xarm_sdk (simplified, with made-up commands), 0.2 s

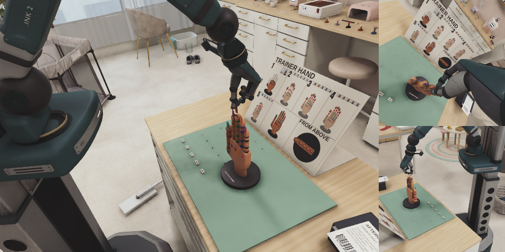R 562 118 290, -27 -15 -95, 90 32 -30, 0, tips 19 34 126, 20 44 117, 5 40 64. Base. Camera 465 -512 685, -7 81 -58, 99 0 -12
arm.set_servo_cartesian([562.4, 117.9, 290.4, -162.3, 3.0, 110.6])
arm.set_gripper_position(0)
arm.move_thumb(19.4, 33.6, 126.2)
arm.move_index(20.4, 43.8, 117.1)
arm.move_middle(5.4, 40.3, 64.0)
base.move(0.0, 0.0, 0.0)

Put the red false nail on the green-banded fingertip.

arm.set_servo_cartesian([562.4, 116.6, 285.3, -161.8, 3.9, 113.1])
arm.set_gripper_position(5)
arm.move_thumb(21.0, 42.0, 124.3)
arm.move_index(20.0, 40.6, 115.2)
arm.move_middle(5.3, 40.8, 64.8)
base.move(0.2, 0.0, 0.0)
